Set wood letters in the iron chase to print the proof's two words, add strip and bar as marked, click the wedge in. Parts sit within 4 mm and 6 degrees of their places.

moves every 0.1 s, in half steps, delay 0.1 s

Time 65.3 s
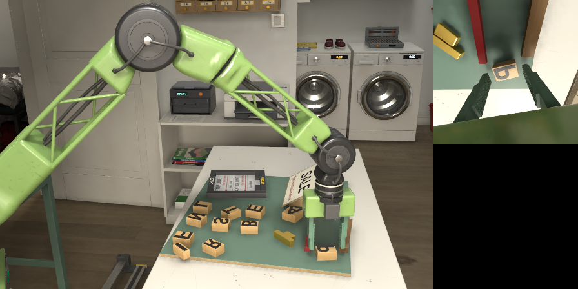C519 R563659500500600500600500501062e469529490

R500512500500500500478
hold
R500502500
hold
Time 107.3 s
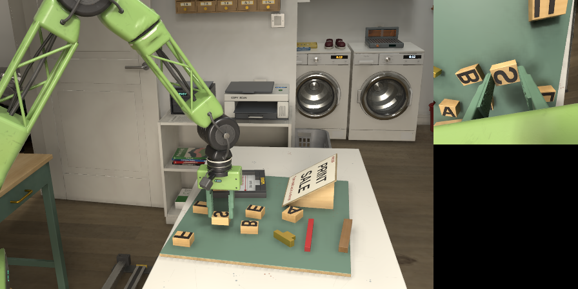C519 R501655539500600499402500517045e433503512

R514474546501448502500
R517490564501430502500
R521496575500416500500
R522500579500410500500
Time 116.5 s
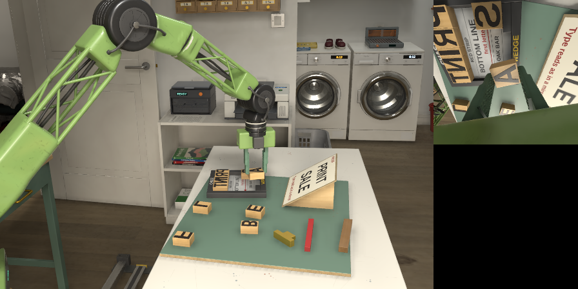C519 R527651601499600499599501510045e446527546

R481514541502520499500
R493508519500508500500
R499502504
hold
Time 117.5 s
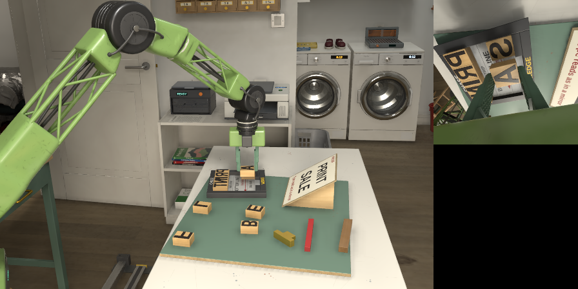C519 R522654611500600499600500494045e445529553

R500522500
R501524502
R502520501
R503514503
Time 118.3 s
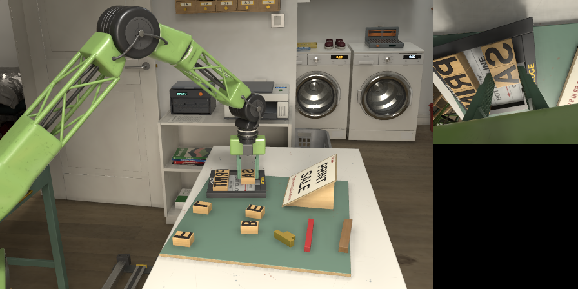C519 R523660612500600500600500494045e447532554

R500500500
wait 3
R500500500500500500510
R500500500500500500505
hold
hold
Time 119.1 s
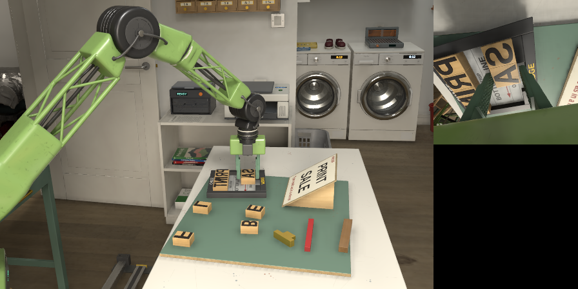C519 R523660612500600500600500494050e447532554

R500496500
R501488502
R497476497
R489464485500502500500
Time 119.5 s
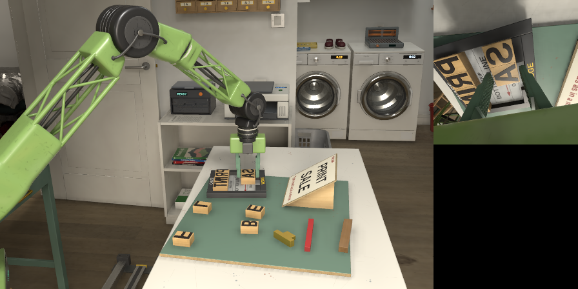C519 R523659612500600500600500494050e446532554

R475462466500506500512
R458474444500510500500
R444488425500512500500
R437496417500514500500
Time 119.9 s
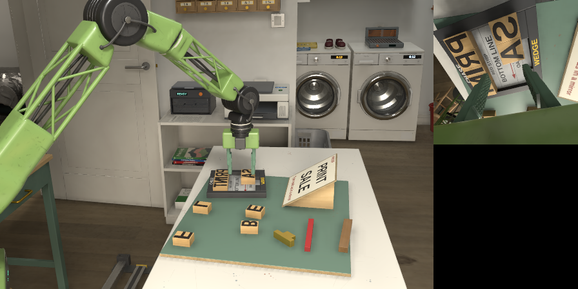C519 R516652603500600500599500489062e441523548

R435498415500514500500
R435500415500514500500
R434500413498514501500
R435504415499514502500
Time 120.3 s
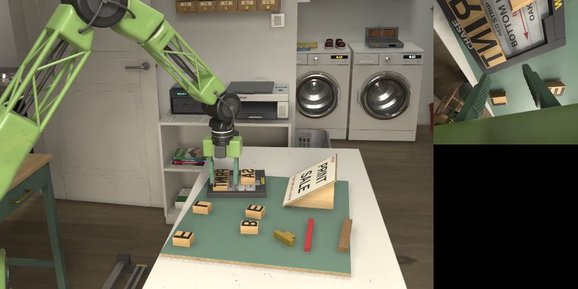C519 R502652584501600501597499478062e432511537

R438510420499512502500
R448516430500510500500
R459518448500508500500
R476514470
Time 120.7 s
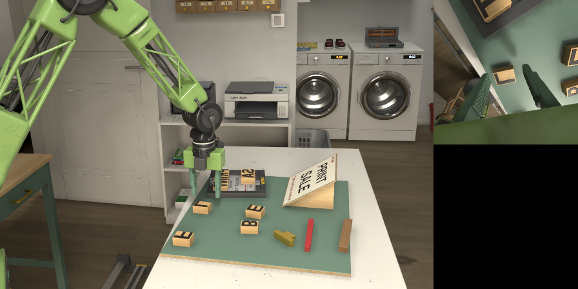C519 R489655568501600501595500469062e426504528

R492510488498502501500
hold
hold
hold
R498506501
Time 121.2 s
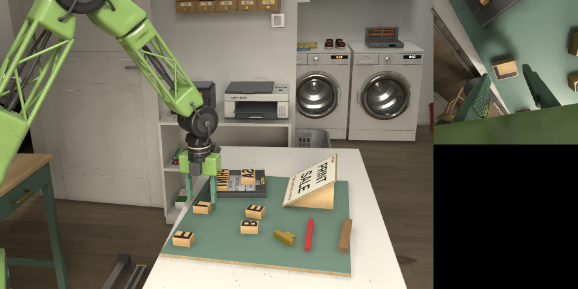C519 R487656565500600500595500468062e425503527

R498512501499500502500
R500518500
R500522500
R500518500
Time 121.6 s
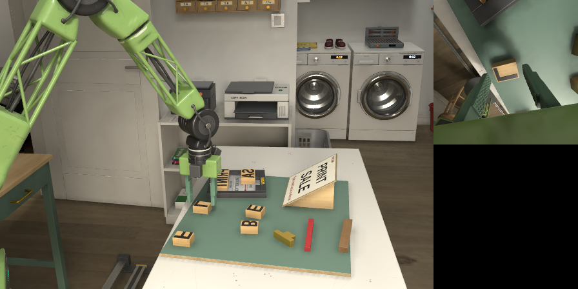C519 R487659565499600500595501468062e427504528

R500512500500498500478
R500506500
hold
hold
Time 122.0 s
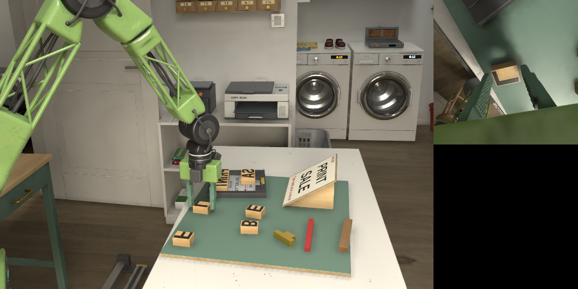C519 R487662565499600500595501469050e428506529

hold
hold
R500498500
R500490500
R500478500500502500500
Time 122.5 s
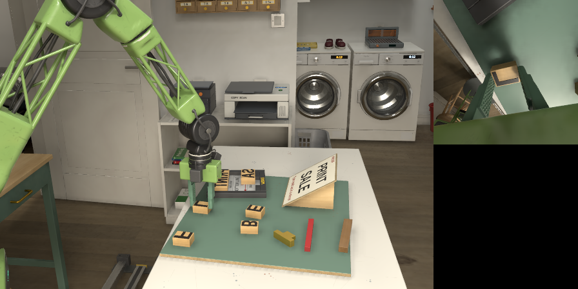C519 R487662565499600500595501469045e428506529

R500460500500504500500
R503450503500510500500
R512456513500528500500
R522474525500550500500
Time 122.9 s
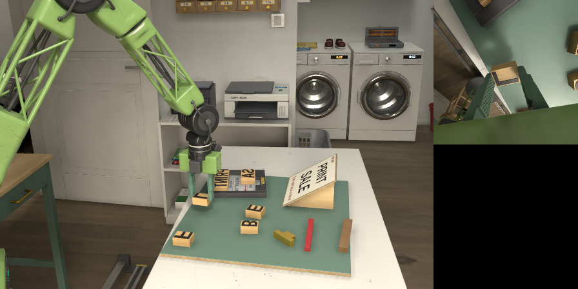C519 R487654565499600500594500465045e424502526

R528488531500566500500
R531496534500574500500
R533502534500576500500
R533502534502576499500
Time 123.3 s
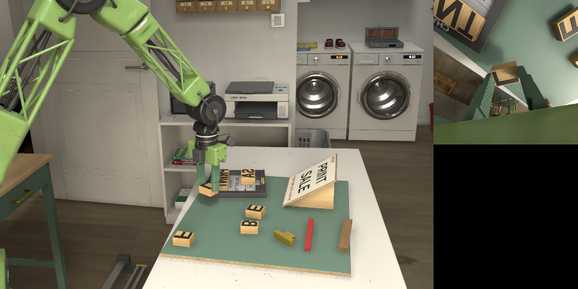C519 R493650571499600500568500427045e425504528

R531500534502576499500
R533500534500576500500
R533502534500576500500
R533500534499578498500
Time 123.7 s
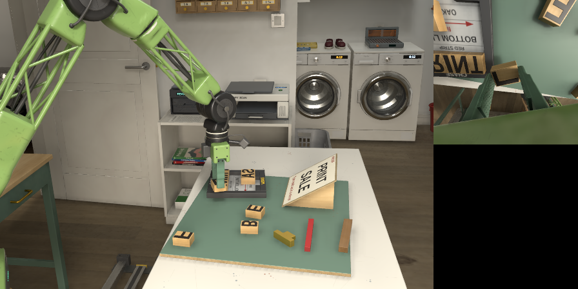C519 R500650579499600500516501401045e430508532

R533498534499578498500
R531500534500576500500
R531500534502576499500
R532502536500578500500
